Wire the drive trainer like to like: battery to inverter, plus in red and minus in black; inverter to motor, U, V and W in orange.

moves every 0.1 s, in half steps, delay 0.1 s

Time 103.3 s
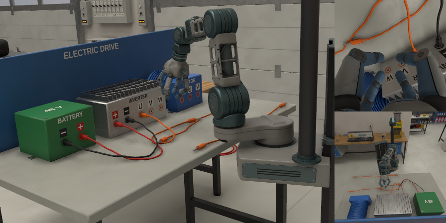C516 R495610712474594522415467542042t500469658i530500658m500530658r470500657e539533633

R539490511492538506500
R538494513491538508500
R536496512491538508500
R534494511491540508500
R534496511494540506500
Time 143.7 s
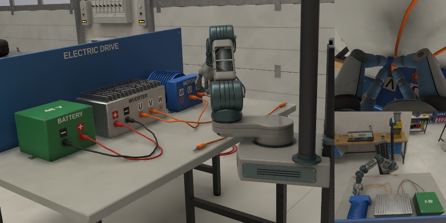C516 R540623786489588546401494487024t500477654i522500651m500519656r479500658e546552686

R590454465482526504500t500494503i506500505
R591466467484532505500i506500504m500506501
R586476470487536506500
R582480470491538508500t500498500
R577484471495538509500t500499500m500501500
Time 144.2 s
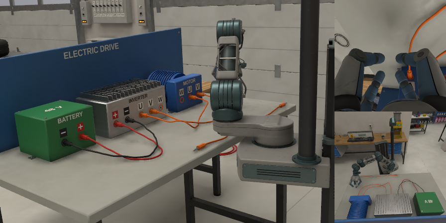C516 R562614777495593537401489513040t500471657i529500657m500529657r469500658e553547683

R574488474497538509500i501500501
R571492475497538509500
R569494477499538510500
R569494477499538510500
R567494476499538508500
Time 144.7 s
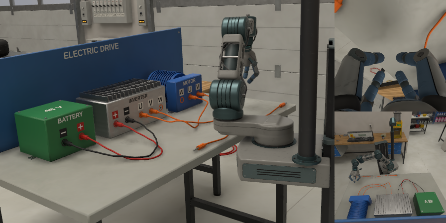C516 R581611771499593536413481546042t500470657i530500658m500530657r469500658e559544680

R566498478499538508500
R564500479499538508500
R564500479499538510500
R562500478499538510500
R562502478501538509500
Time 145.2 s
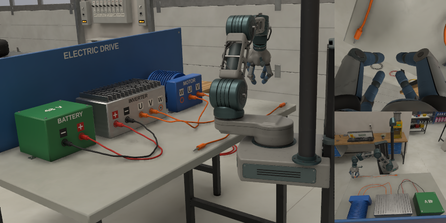C516 R598611765503594535435475572042t500470657i530500658m500530657r469500658e564543678

R562502478501538509500
R561504480501538509500
R561506480503538509500
R559508480503536509500
R557508481503536509500
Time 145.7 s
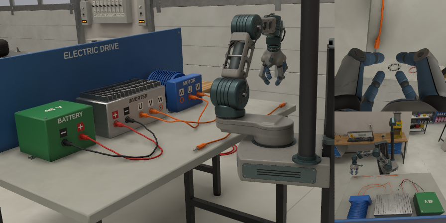C516 R615612760507593535466470589042t500470657i530500658m500530657r469500658e569542678

R552512484501534509500
R538516487500526506500
R526516492501518504500
R514510496
hold
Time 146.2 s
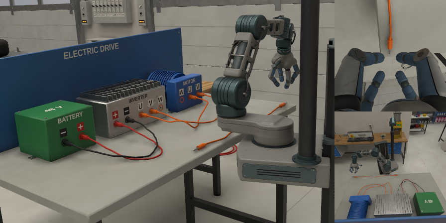C516 R625615757509594534490467594042t500470657i530500658m500530657r469500658e574543680

R500500500500500500500
hold
hold
R496508501495500503500
R489516503488500504500
R487526506479500506500e510520533
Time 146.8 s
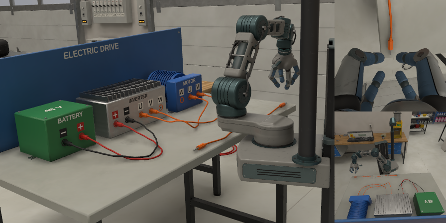C516 R625617756508594532490469595042t500470657i530500658m500530657r469500658e575544680

R487530508475500506500e515526545
R489538507470500509500e519532557
R491544508468500508500
R491560508472500508500
R490570505479500506500
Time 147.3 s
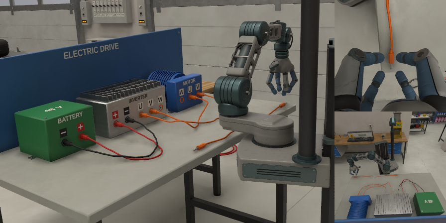C516 R622626758502600508492493599042t500470657i530500658m500530657r469500658e579550693

R493566502486502504500
R496554501
R498540499500500500500
R498528499
R500514500
